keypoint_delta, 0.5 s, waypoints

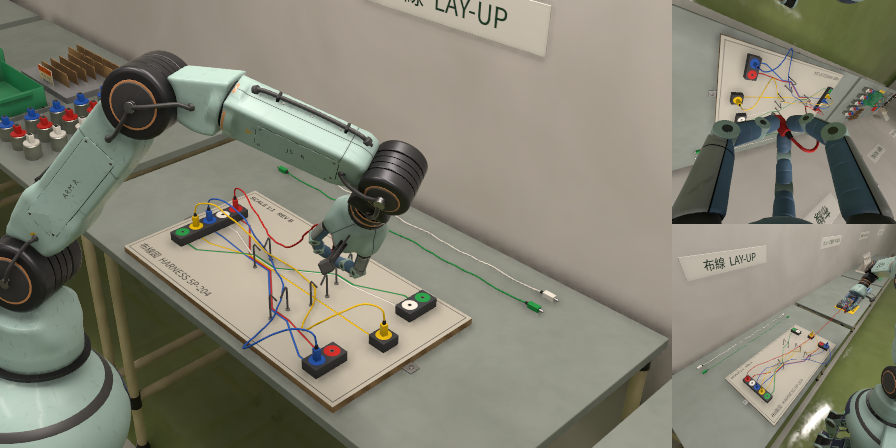R -8 749 1131, -30 80 52, -43 -60 68, 10, tips 0 -14 144, 10 6 145, -12 7 145. Base. Camera 1044, 0 52 85, 100 1 0

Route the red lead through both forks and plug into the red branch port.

R453496480498498502503503497t500501500i477496486m523496487 B500500500
